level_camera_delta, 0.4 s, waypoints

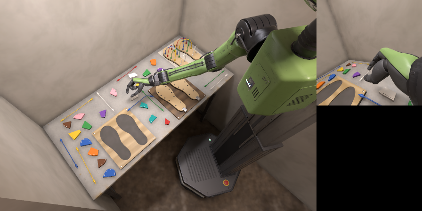R -156 977 633, -59 61 -53, -79 -27 55, 9, tips 15 30 124, 15 63 125, 6 44 75, -10 40 66. Base. Camera 1105, 1 87 49, 100 -1 0

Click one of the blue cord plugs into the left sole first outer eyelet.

R499559500500500500501t500501500i500500500m500500500r500500500 B500500500
